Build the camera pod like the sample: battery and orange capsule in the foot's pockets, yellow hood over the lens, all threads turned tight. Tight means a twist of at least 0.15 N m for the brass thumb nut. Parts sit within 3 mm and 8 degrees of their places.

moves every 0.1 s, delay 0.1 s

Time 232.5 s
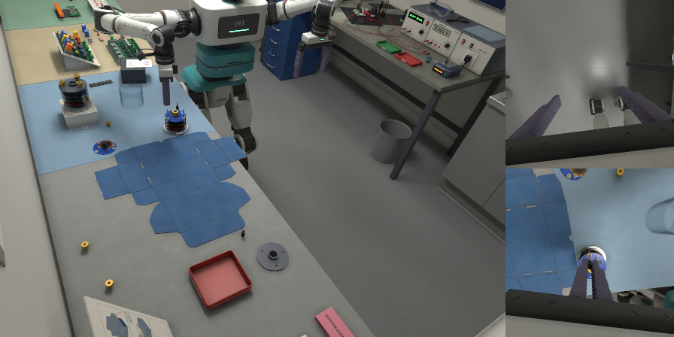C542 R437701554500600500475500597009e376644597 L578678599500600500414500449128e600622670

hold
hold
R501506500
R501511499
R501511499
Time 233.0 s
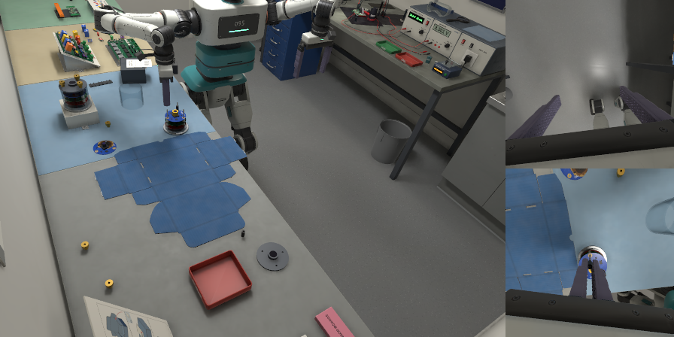C542 R437703554500600500475500597009e376644597 L578678599500600500414500449128e600622670

R500508500
R500506500
R500505500
R500504500
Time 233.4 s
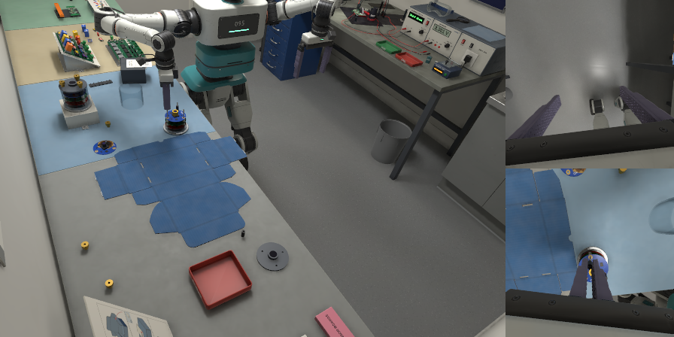C542 R437706553500600500475500597009e376645597 L578678599500600500414500449128e600622670

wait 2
R500502500
R499501499
R500501499
R501501499
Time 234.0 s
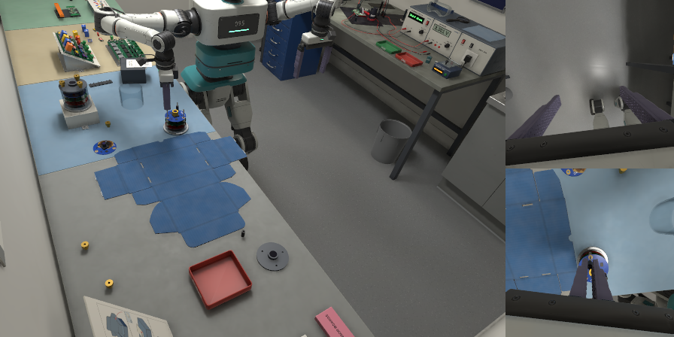C542 R437706553500600500475500597009e376645597 L578679599500600500414500449128e600622670

hold
R501501500
R501501501
R501501502
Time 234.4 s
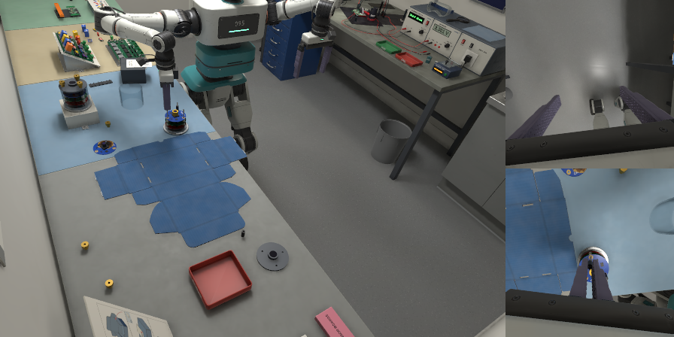C542 R437706553500600500475500597009e376645597 L578678599500600500414500449128e600622670

R500501502
R499501502
R498502501
R498501499
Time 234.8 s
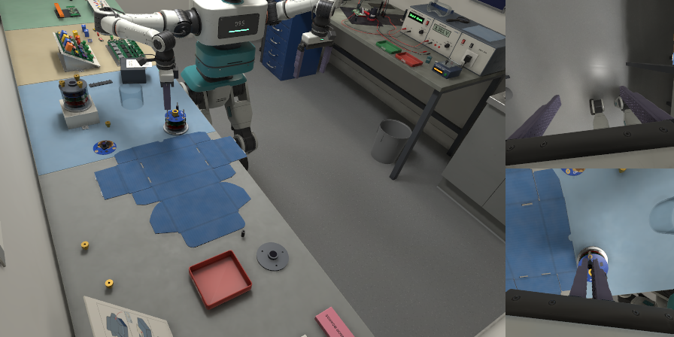C542 R437706554500600500475500597009e376646597 L578678599500600500414500449128e600622670

R499500498
R499500497
R500500497
R502500498
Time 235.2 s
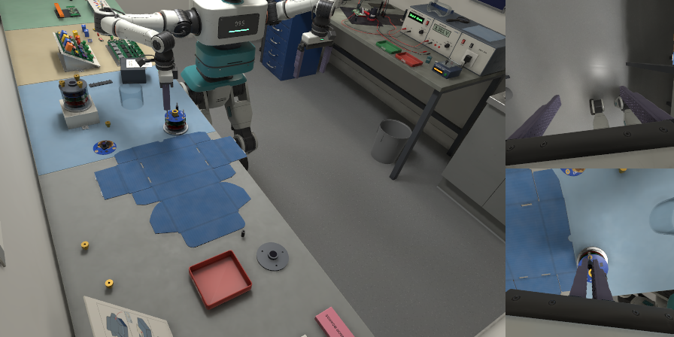C542 R437706553500600500475500597009e376645597 L578678599500600500414500449128e600622670

R503500499
R502500501
hold
R499501502
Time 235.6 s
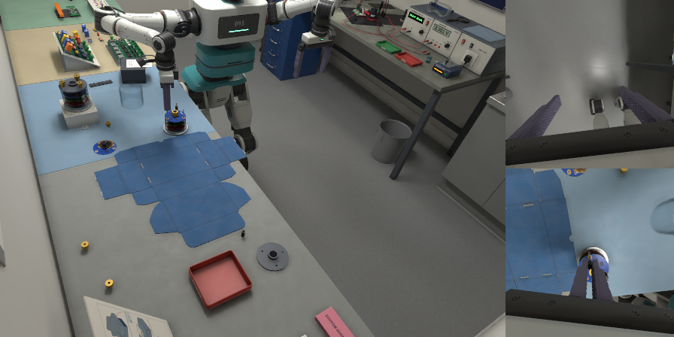C542 R437706553500600500475500597009e376645596 L578678599500600500414500449128e600622670

hold
R500502501
hold
hold
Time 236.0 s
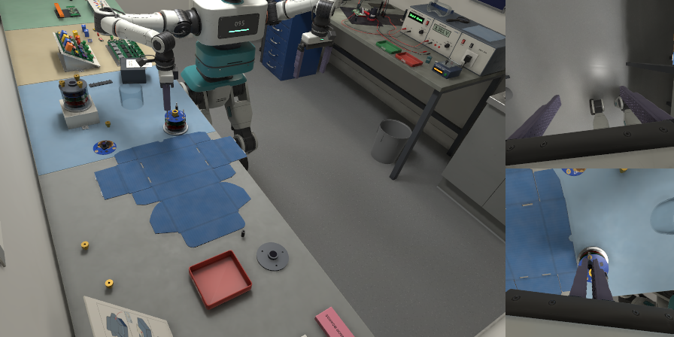C542 R437707553500600500475500597009e376645597 L578678599500600500414500449128e600622670

hold
R500506500
R500512500
R500517500
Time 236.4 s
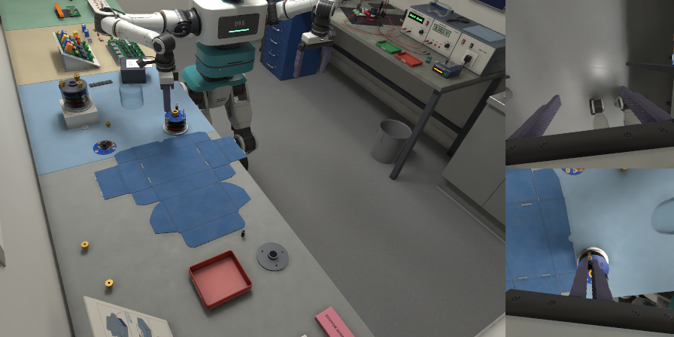C542 R437710553500600500475500597009e376646597 L578678599500600500414500449128e600622670

R500519500
R500515500
R500509500500500500510
R500504500500500500507
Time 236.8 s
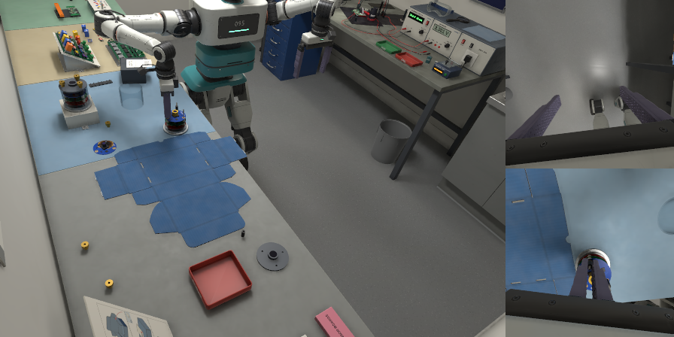C542 R437716553500600500475500597009e376648596 L578678599500600500414500449128e600622670

R500502500
hold
hold
hold
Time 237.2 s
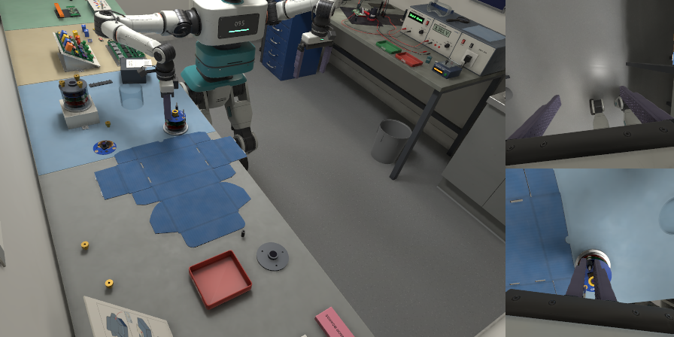C542 R437716553500600500475500597016e376648596 L578678599500600500414500449128e600622670

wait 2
R500494500
R500487500
R500479500
R500473500
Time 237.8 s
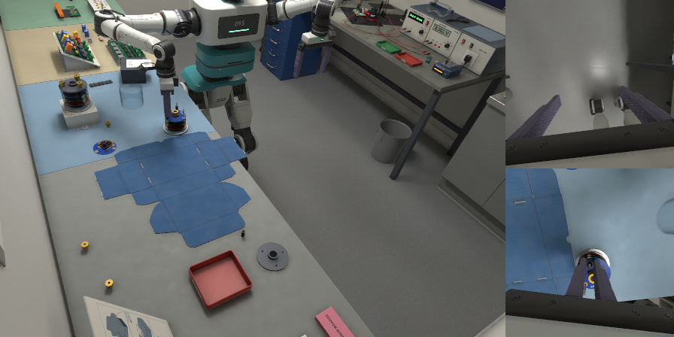C542 R437711553500600500475500597016e376647597 L578678599500600500414500449128e600622670

R500478500
R500488500
R500495500
hold
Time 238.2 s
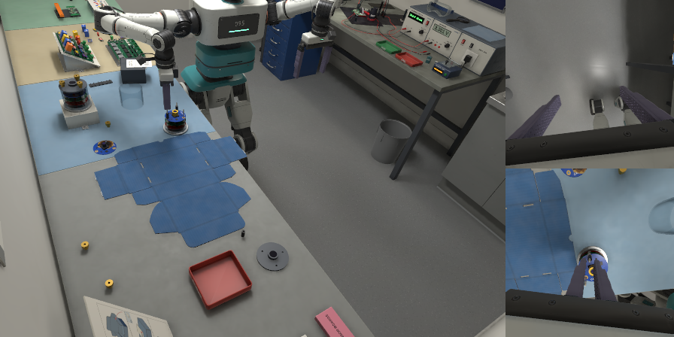C542 R437705553500600500475500597016e376644597 L578678599500600500414500449128e600622670

hold
hold
B503500500
B509500500
B518500500
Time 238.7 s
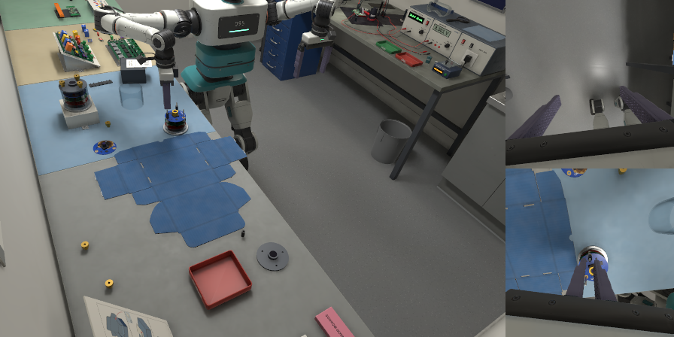C542 R438704552500600500475500597016e377644595 L579678598500600500414500449128e601622669

B528500500
B538500500
B546500500
B552500500
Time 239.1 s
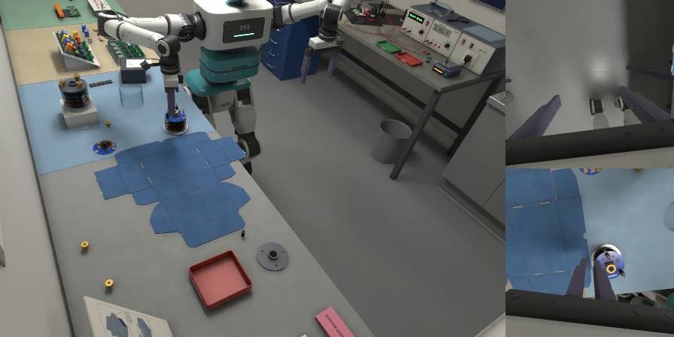C542 R446704539500600500475500597016e385644582 L587678584500600500414500449128e609622655

B557500500
B562500500
B565500500
B567500500
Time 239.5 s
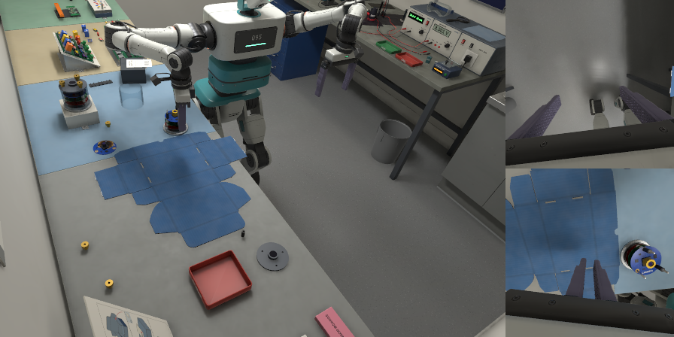C542 R460705515500600500475500597016e399644559 L601678561500600500414500449128e623622632

B567500500
B566500500
B564500500
B560500500
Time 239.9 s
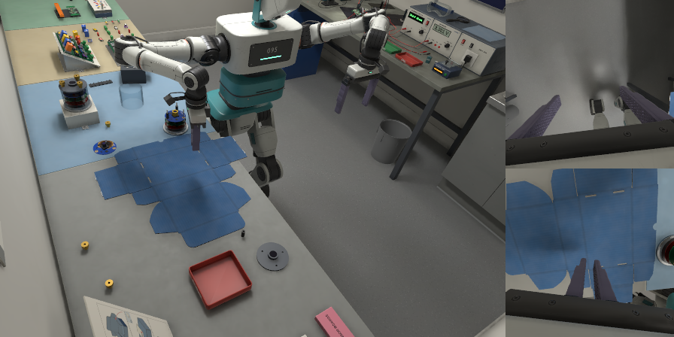C542 R475705490500600500475500597016e414644533 L616678535500600500414500449128e637622606

B555500500
B548500500
B541500499
B533500499
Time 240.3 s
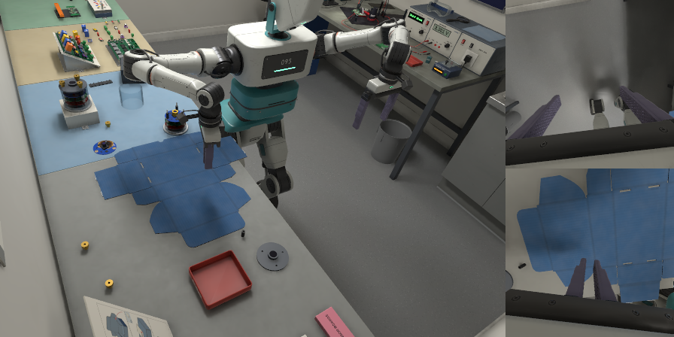C542 R486705471500600500475500597016e425644514 L627679516500600500414500449128e649622587

B524500500
B514500501
hold
hold
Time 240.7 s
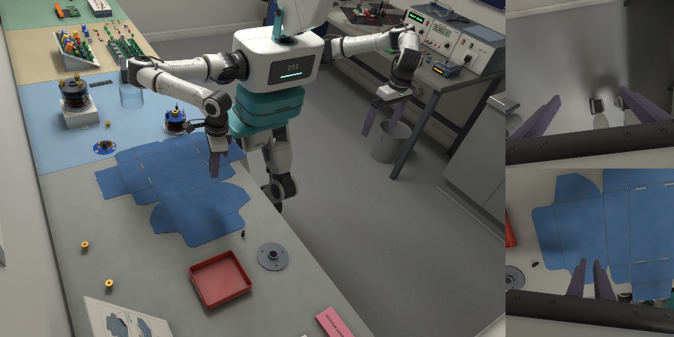C542 R490705465500600500475500597016e429644508 L631679510500600500414500449128e652622581

hold
hold
hold
hold
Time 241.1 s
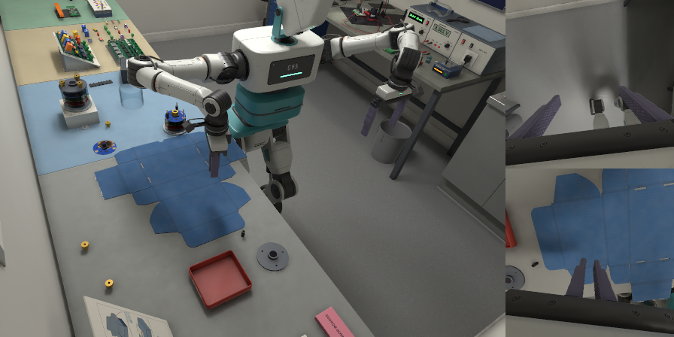C542 R489705465500600500475500597016e429644508 L630678510500600500414500449128e652622582

R500499500500500500509
R501497498500498500500
R504495495500495500500
R508495488500490500500
R512496481500486500500
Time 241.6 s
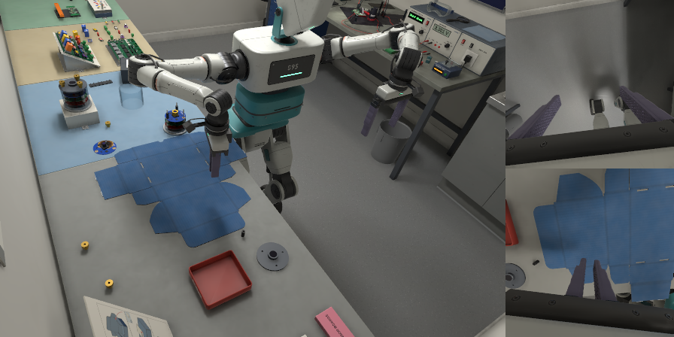C542 R491703463500600500470500595020e431639507 L630678510500600500414500449128e652622581

R515499478500484500500
R516501477500484500500
R516503476499484500500
R516504476499483499500
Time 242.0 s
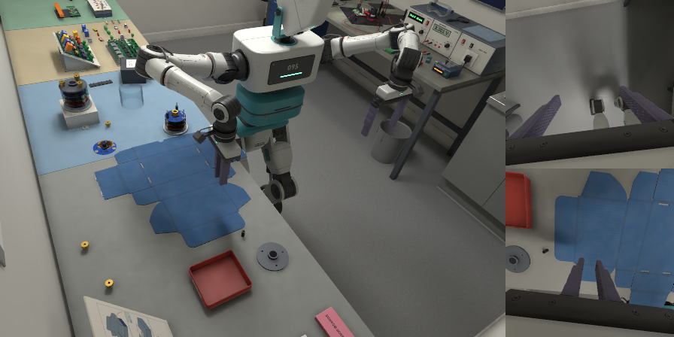C542 R498703454499600501448499585025e442629500 L630678510500600500414500449128e652622581

R516505477500483499500
R516506477500483500500
R515508477499483500500
R515509477499483499500
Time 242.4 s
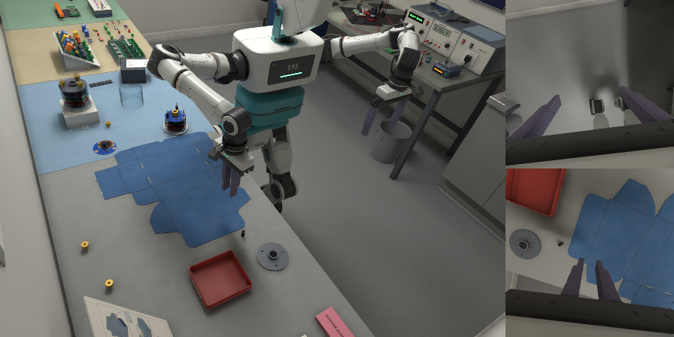C542 R505705444499600501427499569025e453627494 L630678510500600500414500449128e652622581

R515510478499483499500
R515512478499483500500
R514514479500483500500
R513516480500484500500
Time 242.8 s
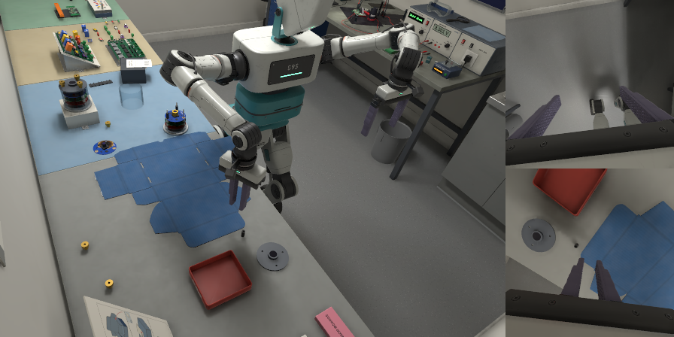C542 R512710434500600500412500547025e464629487 L630678510500600500414500449128e652622581

R511519483499485500500
R509521486499486500500
R506519491499492500500
R503515496
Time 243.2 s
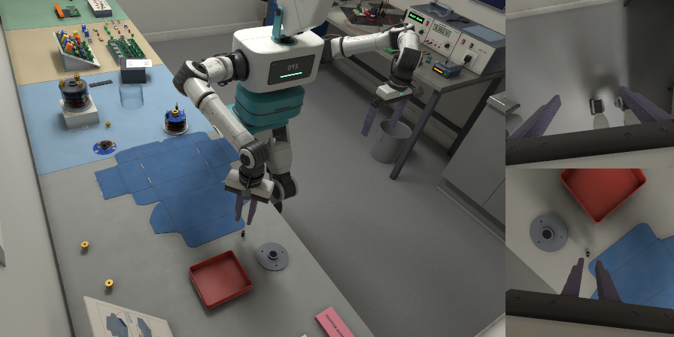C542 R517719427499600500404499527025e471634483 L630678510500600500414500449128e652622581

R500508498
hold
R500500500
hold
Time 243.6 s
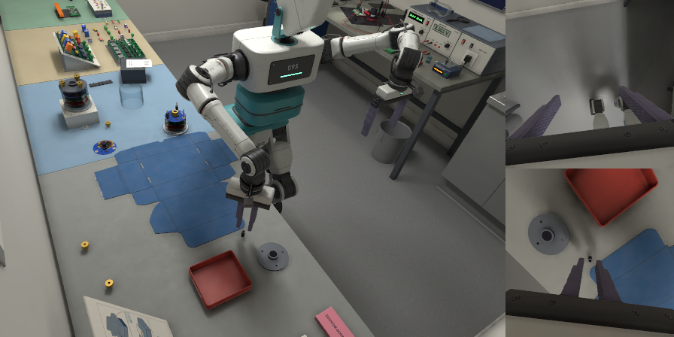C542 R517722427499600500404500527025e471635483 L630678510500600500414500449128e652622581

hold
hold
R500502500500502499500
R500505500500505499500e498504499
R500510500500509500500e500506498
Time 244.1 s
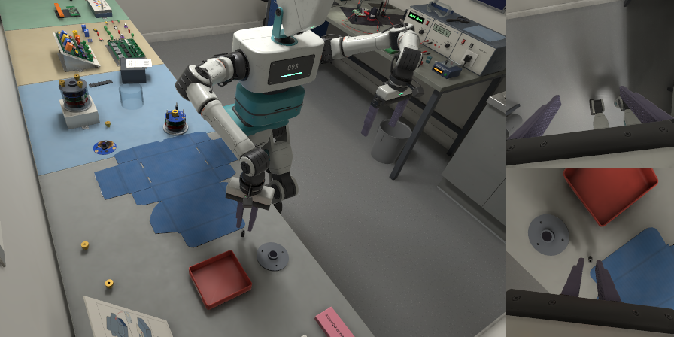C542 R517723427500600500405500530025e471635483 L630678510500600500414500449128e652622581

R500513500500512500500
R500513500500509500500
R500513501500505500500
R500514500
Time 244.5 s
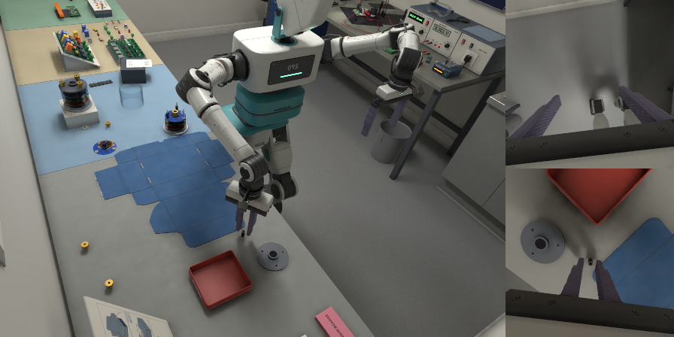C542 R517729427500600500410500543025e472637482 L630678510500600500414500449128e652622581

R500512500
R500507500
hold
R500500500
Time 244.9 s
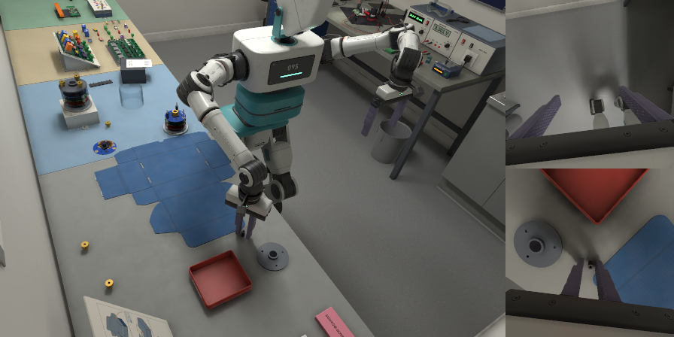C542 R517732427500600500410500543025e472639482 L630678510500600500414500449128e652622581

R500500500500500500475
hold
hold
hold
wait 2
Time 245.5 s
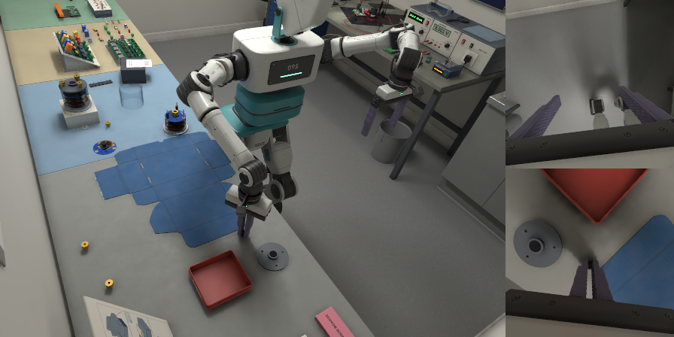C542 R517732427500600500410500543009e472639482 L630678510500600500414500449128e652622581

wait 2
R500493500
R500486500500501500500
R500480500500505500500
R500476501501510500500
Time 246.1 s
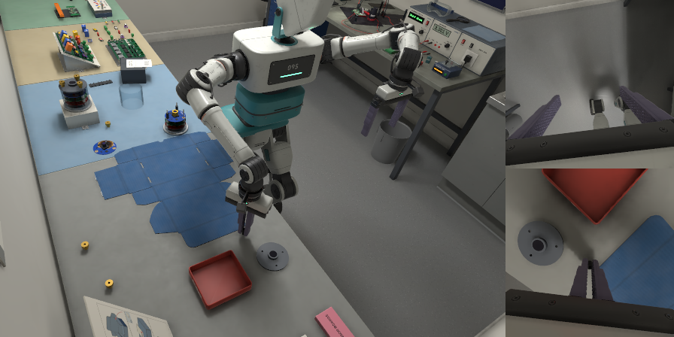C542 R517727427500600499411501546009e471636482 L630678510500600500414500449128e652622581

R500475503501514500500
R500476504500517500500
R500478507500517500500
R500479509500517500500
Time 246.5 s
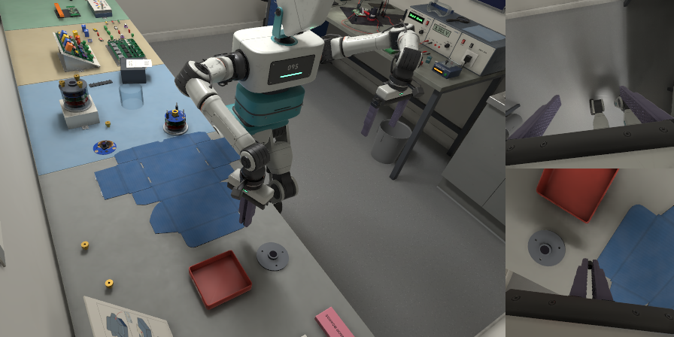C542 R517716429500600500425500566009e470631485 L630678510500600500414500449128e652622581

R500479511500517500500
R500480513501517500500
R500482515501517500500
R499485517500517501500
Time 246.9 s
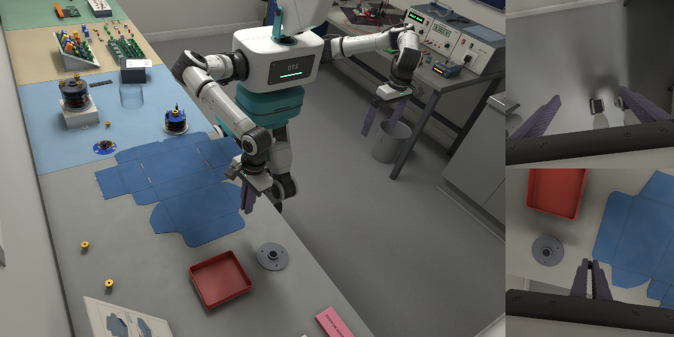C542 R517707434500600500444500583009e467625488 L630678510500600500414500449128e652622581

R499486519500516500500
R500488520501516500500
R500490520501516500500
R500493520500515500500
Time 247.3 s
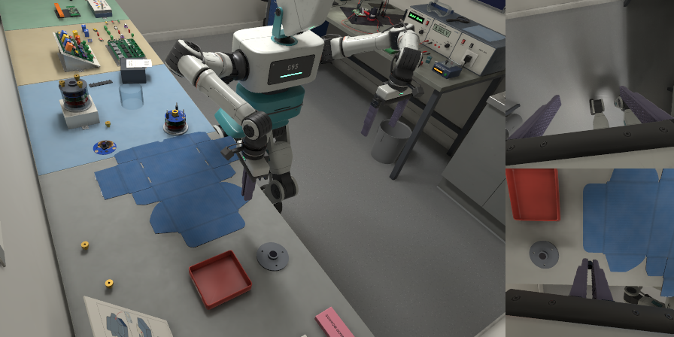C542 R516702443500600500467500594009e462620493 L630678510500600500414500449128e652622581

R500497518500509500500
R500500514501503500500
R500501507501501500500
hold
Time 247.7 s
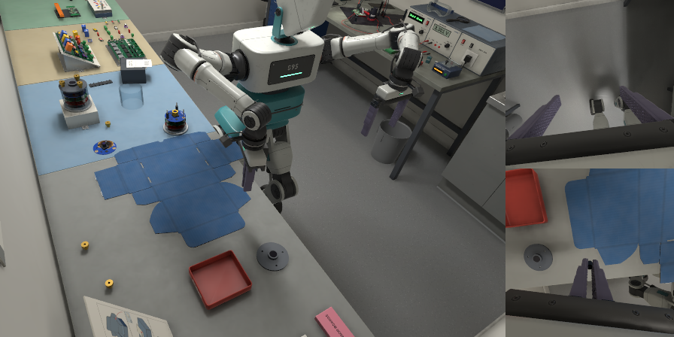C542 R516701449500600500475500597009e459618495 L630678510500600500414500449128e652622581

hold
R500500500 B499500500
B495500500
B488500500
B480500500
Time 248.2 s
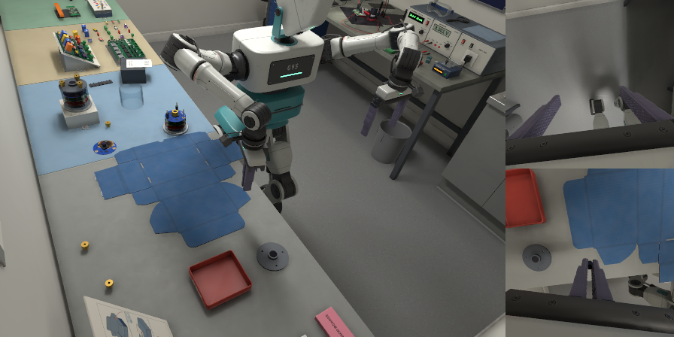C542 R516702450500600500475499597009e458618497 L630679511500600500414500449128e651622583

B472500500
B464500500
B456500500
B450500500
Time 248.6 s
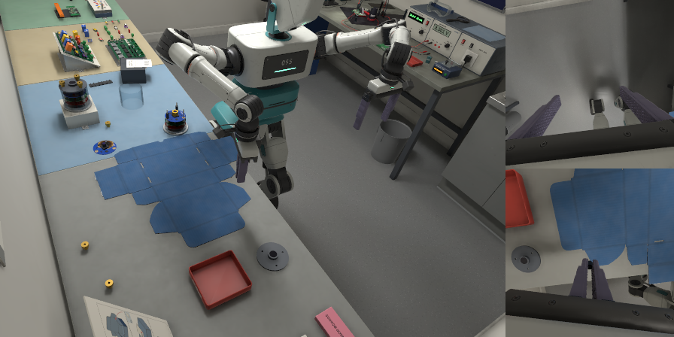C542 R509702462500600500475499597009e450618511 L623679523500600500414500449128e643622597

B445500500
B441500500
B437500501
B434500501
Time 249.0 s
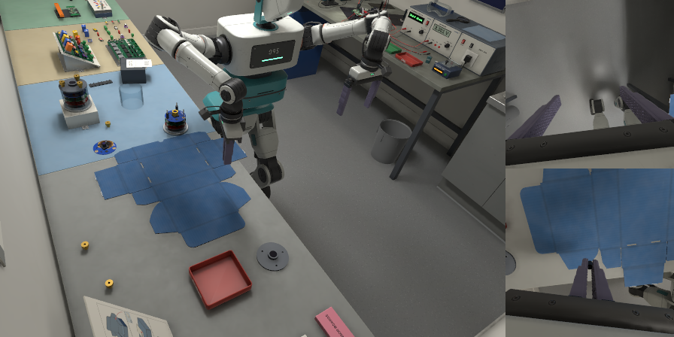C542 R496701483500600500475500597009e437618533 L610679545500600500414500449128e630622619

B432500500
B431500500
B431500500
B432500500
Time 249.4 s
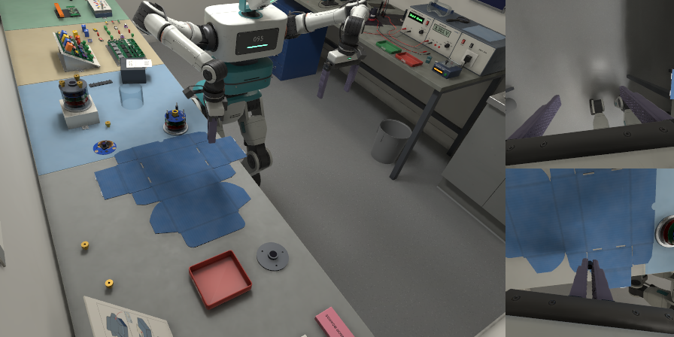C542 R481701510500600500475500597009e422618559 L595678571500600500414500449128e614622646

B435500500
B438500500
B442500500
B447500500
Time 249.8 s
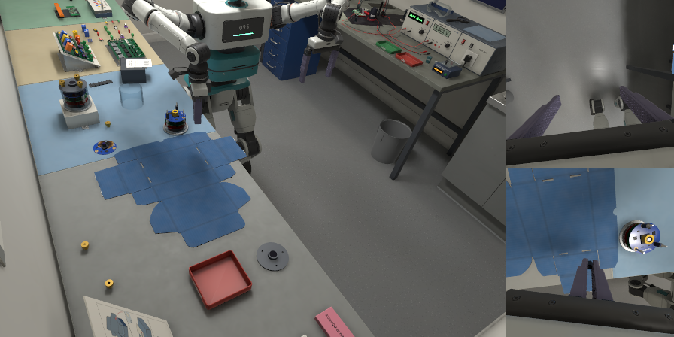C542 R466701534500600500475500597009e407618583 L580678596500600500414500449128e600622670

B453500501
B460500501
B467500500
B475500500
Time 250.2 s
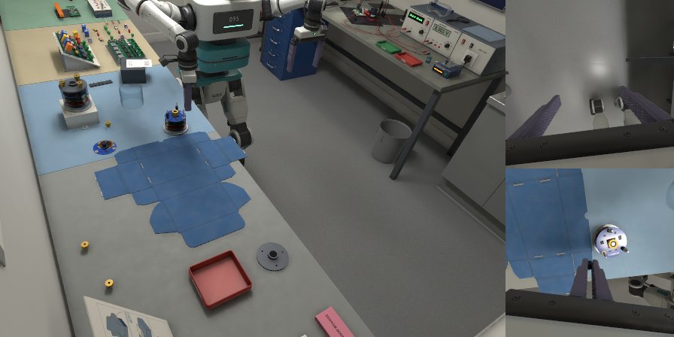C542 R456701552500600500475500597009e398618599 L570678613500600500414500449128e591622686

B483500500
B491500500
hold
hold
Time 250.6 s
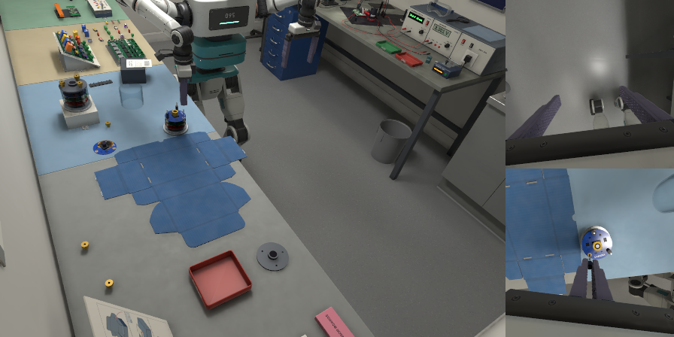C542 R453701557500600500475500597009e396618603 L567678619500600500414500449128e588622690

hold
hold
hold
hold
hold
